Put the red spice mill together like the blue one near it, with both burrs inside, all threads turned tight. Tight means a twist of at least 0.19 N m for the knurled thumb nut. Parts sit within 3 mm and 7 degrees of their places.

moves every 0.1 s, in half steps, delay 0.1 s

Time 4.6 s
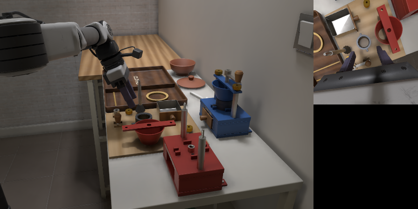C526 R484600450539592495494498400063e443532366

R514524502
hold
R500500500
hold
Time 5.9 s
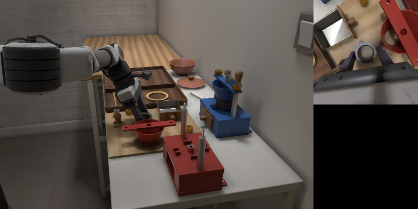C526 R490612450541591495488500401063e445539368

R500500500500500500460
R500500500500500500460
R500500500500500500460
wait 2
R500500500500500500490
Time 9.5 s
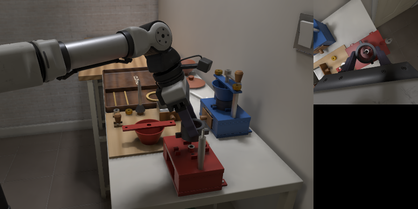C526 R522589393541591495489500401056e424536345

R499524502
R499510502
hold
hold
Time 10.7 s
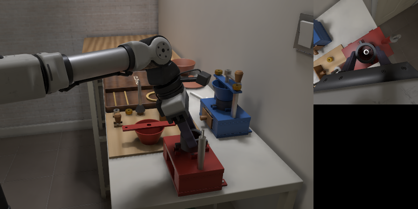C526 R522595393541591495488500401056e424539345

R498516499
R500512500
R500506500
hold
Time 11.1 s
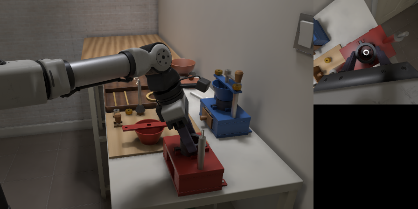C526 R522598393541591495488500401056e424540345

hold
R500502500500500500510
hold
hold
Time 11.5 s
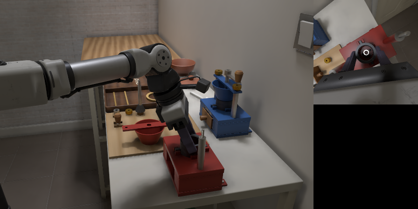C526 R522598393541591495488500401065e424540345

hold
hold
hold
R492482501
R485460503
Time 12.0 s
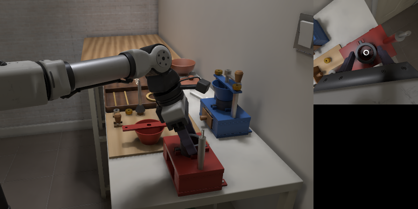C526 R522598393541591495488500401066e424540344

R480434501
R480416504
R483402507500498500500
R483400517500496503474
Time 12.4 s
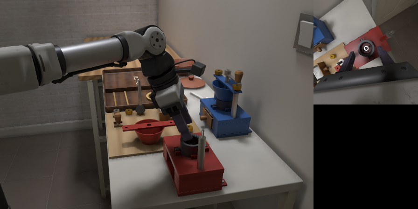C526 R518584394541591495488500401066e421531343

R471420546500486503500e501466508
R459448575500478503500
R453480594499472504500
R451498600499468504500
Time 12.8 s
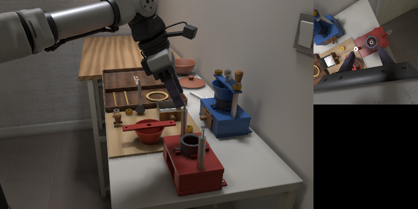C526 R511569405540592499499499400066e422526346

R450512604500468503500
R449518602502468501500
R451522603502468501500
R452522601502468501500
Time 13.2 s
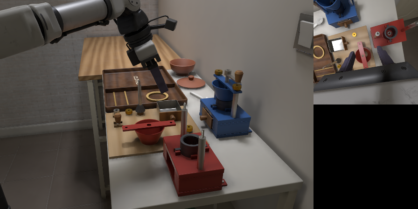C526 R501572426538592508522499402051e427526349

R452522601502468501500
R451520600503470500500
R451520600501470498500
R451522600501468498500
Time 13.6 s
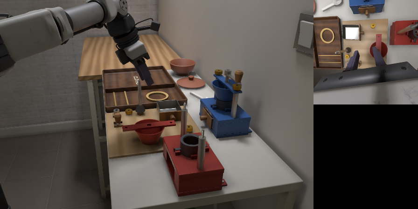C526 R490576446535592517543500410040e434528356

R456528597503470497500
R465534586503474497500
R480534562501482498500
R494530537500490500500
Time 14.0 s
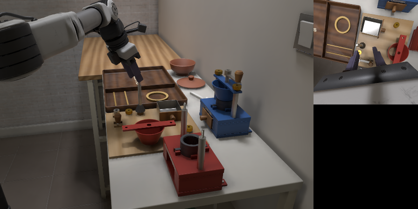C526 R482582465533591524560500420040e442531364

R501518517
R500508506
hold
hold
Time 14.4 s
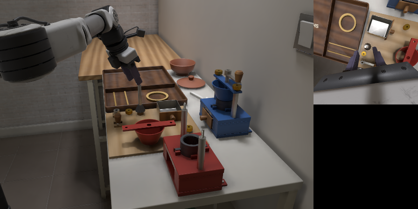C526 R482585469532591525562500422040e443532366

hold
R504516501501500498500
R510534504
R513544506
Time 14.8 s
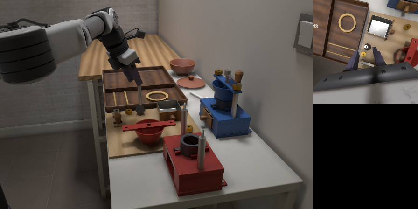C526 R483589469533591526562500422040e443534366

R515546510
R514542512
R512536510
R509520505
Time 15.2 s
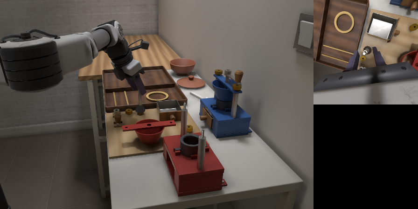C526 R486597471533591526562500422040e445538369

hold
R500500500
R500500500500500500460
R500500500
hold
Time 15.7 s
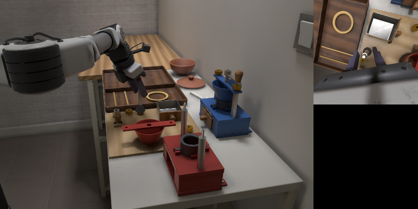C526 R486598471533591526562500422040e446539369

hold
hold
hold
hold
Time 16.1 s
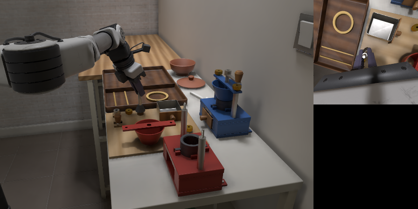C526 R486598471532591526562500422012e446539369

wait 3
R500480500
R501458496500502500500
R510434477502510501500
R521426452500518503500
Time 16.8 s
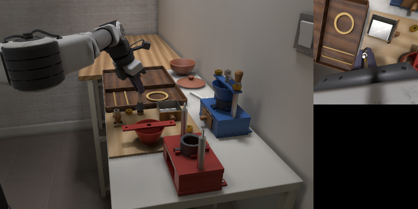C526 R486593471533591525561500421012e445535368

R533428428499526504500e474470469
R539438415498532506500
R543444408498534506500
R544446406497536503500
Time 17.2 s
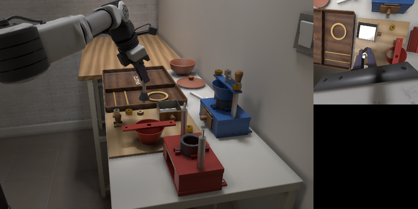C526 R493579456534592518545501410012e439529361

R543446408499536502500
R543446408499536502500
R543446408499536502500
R543446408497536500500
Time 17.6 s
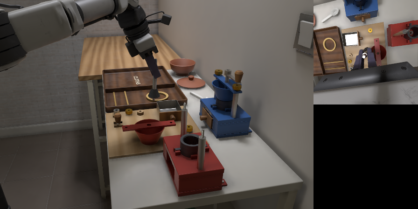C526 R502568436535593508520501402012e432523356

R541446406498536499500
R541446406498536499500
R543448405498536496500
R544454406498536496500
